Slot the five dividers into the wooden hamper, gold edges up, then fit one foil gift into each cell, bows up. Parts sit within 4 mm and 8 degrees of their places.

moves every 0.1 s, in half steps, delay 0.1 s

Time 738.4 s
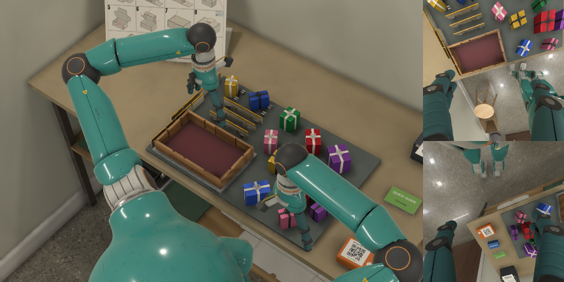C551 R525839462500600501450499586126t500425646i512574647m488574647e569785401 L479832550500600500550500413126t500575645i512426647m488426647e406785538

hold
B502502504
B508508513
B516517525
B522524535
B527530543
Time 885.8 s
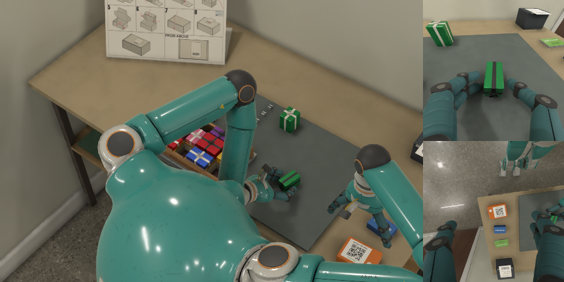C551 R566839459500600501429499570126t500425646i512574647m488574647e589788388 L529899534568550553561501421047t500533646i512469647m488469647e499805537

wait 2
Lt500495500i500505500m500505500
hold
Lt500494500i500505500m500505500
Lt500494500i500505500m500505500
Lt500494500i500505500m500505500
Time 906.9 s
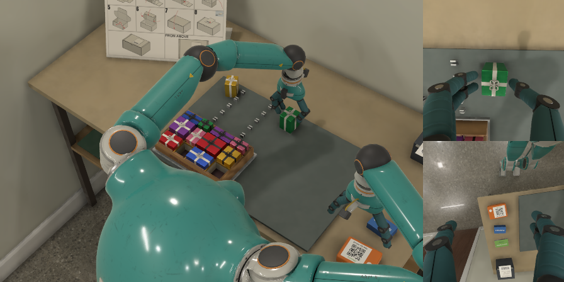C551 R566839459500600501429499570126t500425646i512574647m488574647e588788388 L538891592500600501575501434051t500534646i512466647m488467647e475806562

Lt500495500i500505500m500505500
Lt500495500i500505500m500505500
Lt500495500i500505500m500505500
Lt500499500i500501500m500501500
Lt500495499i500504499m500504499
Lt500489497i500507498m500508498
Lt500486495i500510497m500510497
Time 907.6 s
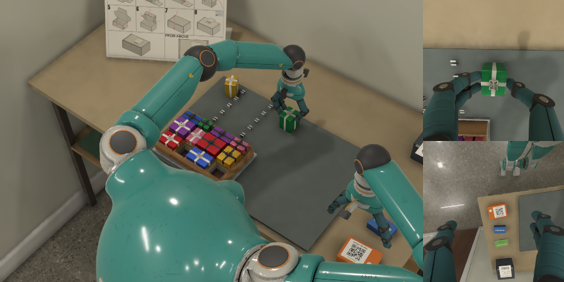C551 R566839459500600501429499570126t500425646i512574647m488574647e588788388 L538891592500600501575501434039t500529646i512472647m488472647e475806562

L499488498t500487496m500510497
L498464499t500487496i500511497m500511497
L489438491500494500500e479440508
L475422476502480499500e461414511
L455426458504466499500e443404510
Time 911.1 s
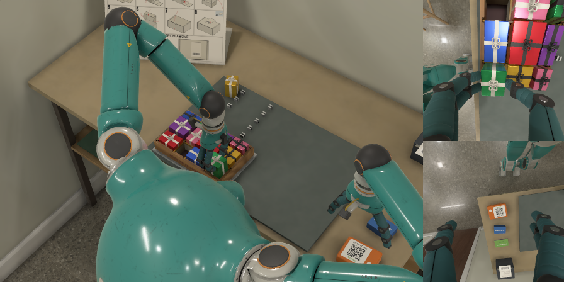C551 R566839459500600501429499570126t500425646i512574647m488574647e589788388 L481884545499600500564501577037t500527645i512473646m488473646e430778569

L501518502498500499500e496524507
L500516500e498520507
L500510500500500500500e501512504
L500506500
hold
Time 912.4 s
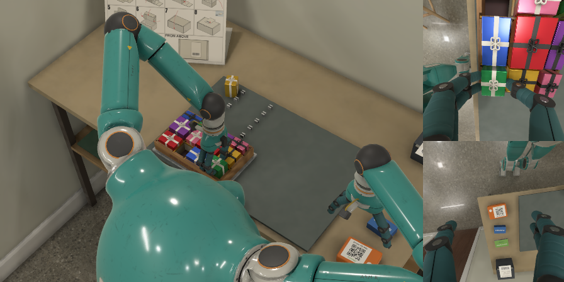C551 R566839459500600501429499570126t500425646i512574647m488574647e588788388 L481888545499600498564502577039t500528645i512472646m488473646e428783571

L502478506t500503500i500496500m500496500
L503464518500502500500t500503500
L507470554500512500500m500497500
L512486588500522500500t500502500
L514496604500532500500i500499500
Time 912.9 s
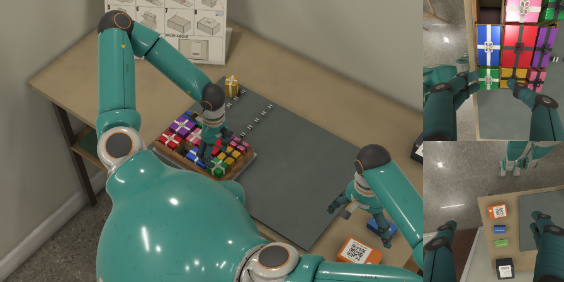C551 R566839459500600501429499570126t500425646i512574647m488574647e588788388 L482882550499600498567502574047t500532645i512468646m488468646e424781570

L517498605500538500500
L517498605502544499500
L515500606502548499500e514514506
L515502606502550499500e519516507
L515502606502550499500e523522508
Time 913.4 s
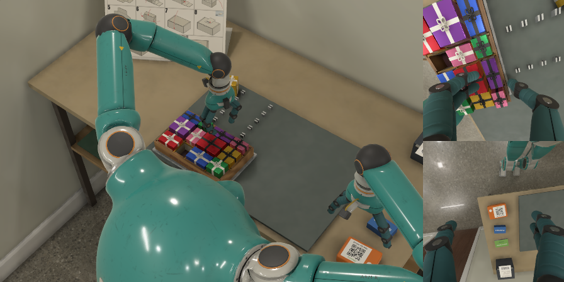C551 R566839459500600501429499570126t500425646i512574647m488574647e589788388 L486881579499600498589502546049t500534645i512467646m488467646e423785571

L515500606501550498500e525524508
L517500605501550498500e534530509
L517502605504548499500
L515502606504544499500
L514502602502536499500
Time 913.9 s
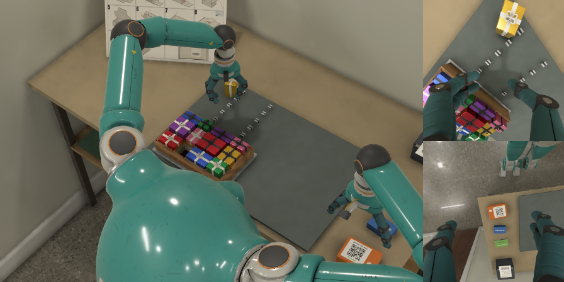C551 R566840459500600501429499570126t500425646i512574647m488574647e589789388 L491882607499600498600501502049t500534645i512467646m488467646e432793574

L514506596502528499500
L511508578504520499500
L507510556
L505508532502504499500
hold
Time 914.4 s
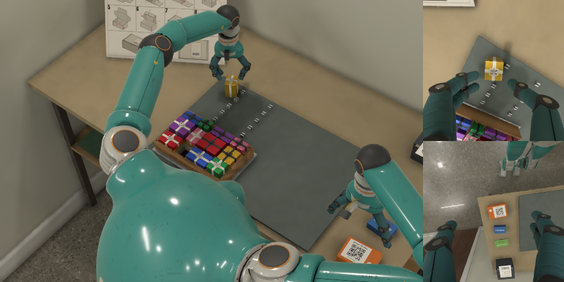C551 R566839459500600501429499570126t500425646i512574647m488574647e589788388 L494883629500600499598499479049t500534645i512467646m488467646e448806574

hold
hold
L500516500502500501500
L501530502
L500536500
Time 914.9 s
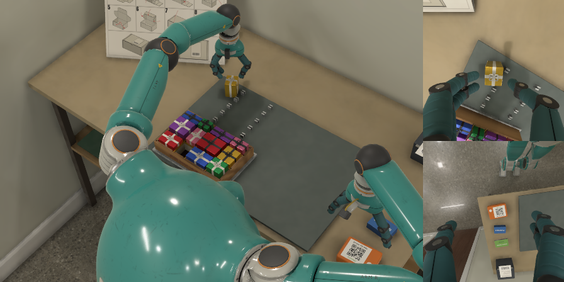C551 R566839459500600501429499570126t500425646i512574647m488574647e589788388 L495885631500600500598500478049t500534645i512467646m488467646e450809574

L500530500
L500518500501502502500
hold
L500500500500500500500
hold
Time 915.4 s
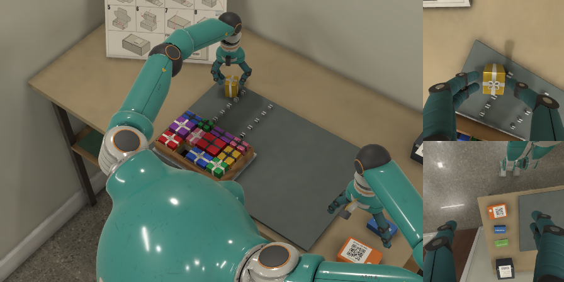C551 R566839459500600501429499570126t500425646i512574647m488574647e589788388 L495891631499600501597501477049t500534645i512467646m488467646e452813573

hold
hold
Lt500496500i500504500m500505500
hold
Lt500496500i500504500
Lt500496500i500504500m500505500
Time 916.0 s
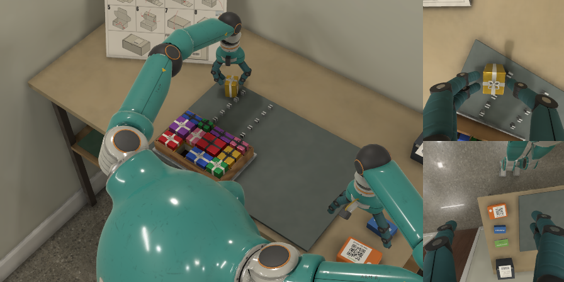C551 R566839459500600501429499570126t500425646i512574647m488574647e589788388 L495891631499600500598501478044t500531645i512470646m488470646e451813573

Lt500496500i500504500m500505500
Lt500496500i500504500
Lt500496500i500504500m500505500
Lt500501500i500504500m500499500
Lt500498500i500501500m500501500
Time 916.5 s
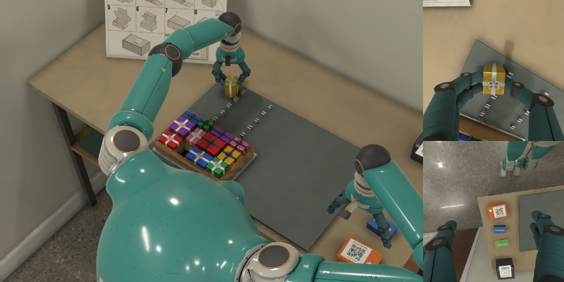C551 R566839459500600501429499570126t500425646i512574647m488574647e589788388 L495891631499600501598501478035t500527645i512475646m488475647e451813573

Lt500493498i500504499m500505498
Lt500487496i500507498m500509497
Lt500486496i500509497m500510497
L500486500i500509497
L499462498m500510498
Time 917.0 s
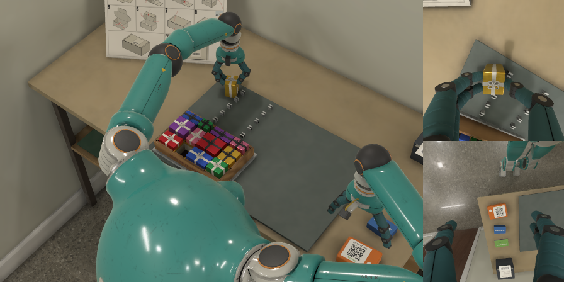C551 R566839459500600501429499570126t500425646i512574647m488574647e589788388 L495891631499600500598501478032t500525645i512476646m488476646e451813573

L492434488500502500500i500509498
L481416468499506498500
L468420451501510496500
L458442433500512494500
L452464418498514494500e397440487
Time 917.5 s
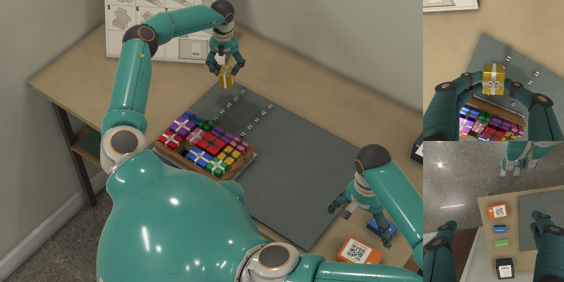C551 R566839459500600501429499570126t500425646i512574647m488574647e589788388 L490873623501600502596499473032t500525645i512476646m488476647e437797575

L448478409498518494500e397452481
L445488405498520494500
L442498402498520494500
L444498402500522492500
L444500402500522492500
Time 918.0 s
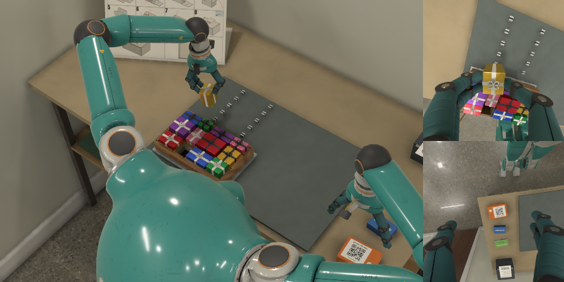C551 R566839459500600501429499570126t500425646i512574647m488574647e589789388 L475869598508600502590494457032t500525645i512476646m488476647e409786569

L444500402500520492500
L442498404500520494500
L443506406498518494500
L448520411498516494500
L459532426501514496500
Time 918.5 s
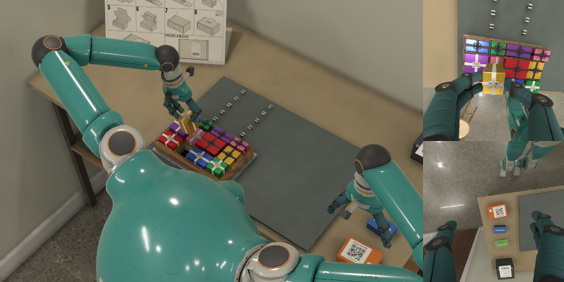C551 R566839459500600501429499570126t500425646i512574647m488574647e589788388 L461869575514599501581489442032t500525645i512476646m488476647e384787557

L476542457499510498500
L491540484
L499524496500502500500
hold
L498500501
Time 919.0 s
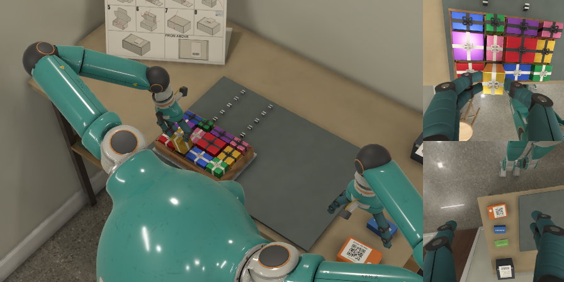C551 R566839459500600501429499570126t500425646i512574647m488574647e589788388 L455878564516599501576488436032t500525645i512476646m488476647e378789553

hold
L501502502
L502506501501500502500
L502508499503500503500
L502510499
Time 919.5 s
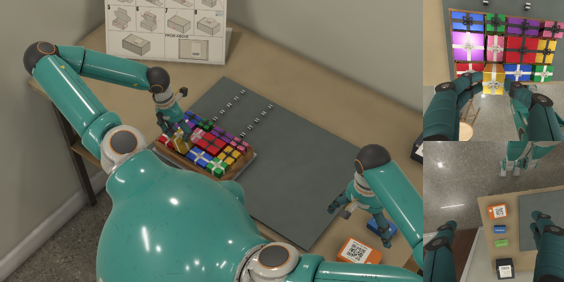C551 R566839459500600501429499570126t500425646i512574647m488574647e589788388 L455879565516599501576489436032t500525645i512476646m488476647e379789554

L499510498501500502500
L494508500
L494504500501500502500
L500506500500500506500
L508510500499500513500
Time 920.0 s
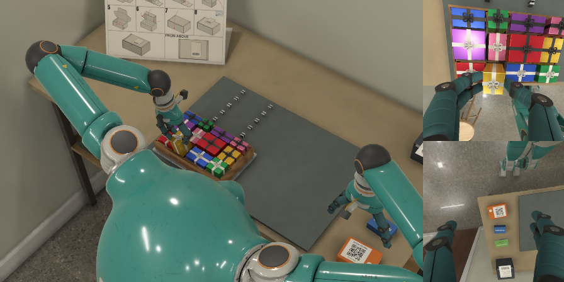C551 R566839459500600501429499570126t500425646i512574647m488574647e589788388 L454881564513599502576491436032t500525645i512476646m488476647e380789555

L517514501500500521500e562494545
L517516501500500523500
L511516501500500515500
L501520498498500507500
L499516498
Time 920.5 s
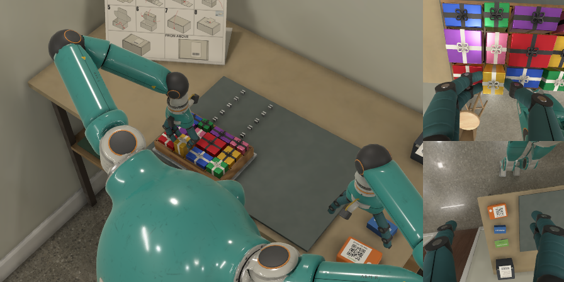C551 R566840459500600501429499570126t500425646i512574647m488574647e588788388 L457885565498600501577502436032t500525645i512476646m488476647e393788563

L500514500
L502510499
L502506499
L500502500
hold
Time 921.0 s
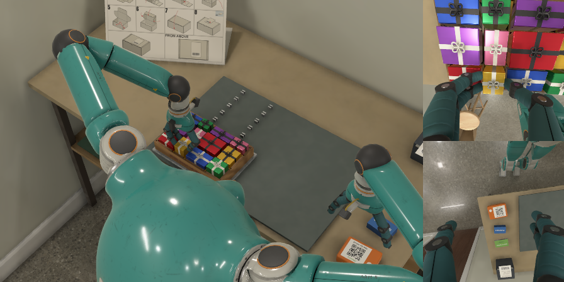C551 R566839459500600501429499570126t500425646i512574647m488574647e588788388 L457888565498600501577502436032t500525645i512476646m488476647e395789565

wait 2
L500498500t500493498i500506498m500506498
Lt500499500i500501500m500501500
L500498500t500501500i500499500m500499500
L500494500t500502500i500497500m500497500
L500474500t500503500i500496500m500496500
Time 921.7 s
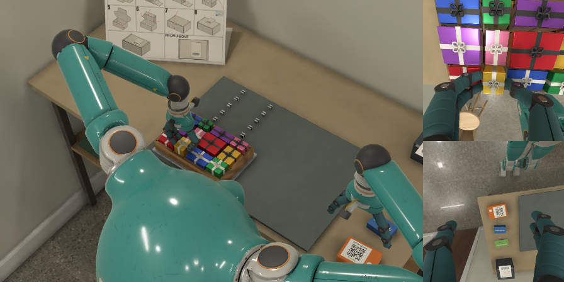C551 R566839459500600501429499570126t500425646i512574647m488574647e588788388 L457888565498600501577502436035t500527645i512474647m488474647e395789565

L498450501t500503500
L490424501m500497500
L475408501t500502500
L451410501499498498500i500499500
L428424501
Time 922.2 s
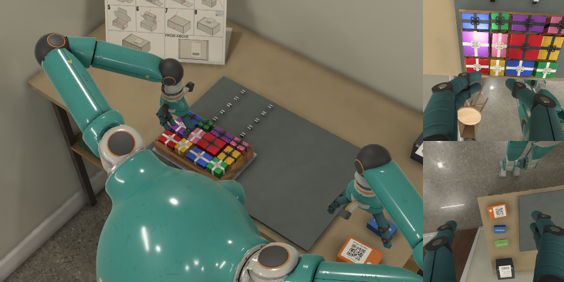C551 R566839459500600501429499570126t500425646i512574647m488574647e588788388 L453870565499600501577502436042t500530645i512471647m488470647e386786558

L411442500498500499500e410528417
L408458499e418538415
L423474499
L444484501
L471492500
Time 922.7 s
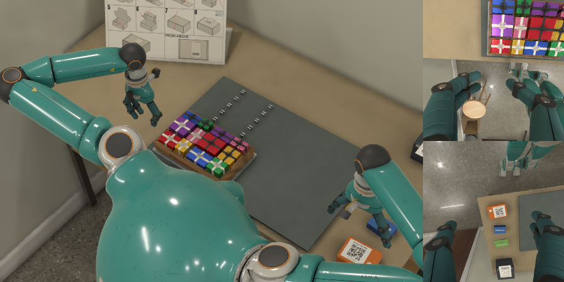C551 R566839459500600501429499570126t500425646i512574647m488574647e589788388 L432857565501600500577500436043t500531645i512470647m488470647e363793537

hold
hold
hold
hold
hold
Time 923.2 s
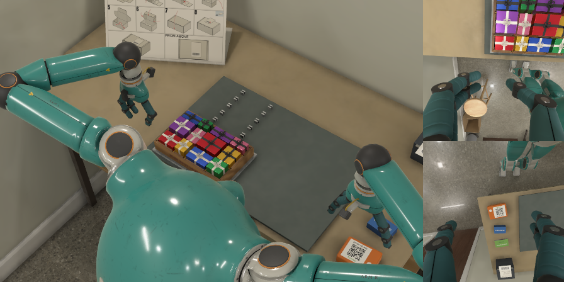C551 R566839459500600501429499570126t500425646i512574647m488574647e589788388 L429857565500600500577500436043t500531645i512470647m488470647e361794534

hold
hold
hold
hold
hold
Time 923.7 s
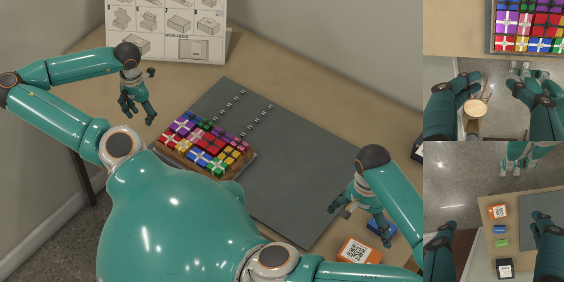C551 R566839459500600501429499570126t500425646i512574647m488574647e589788388 L429857565500600500577500436043t500531645i512470647m488470647e361794534

done
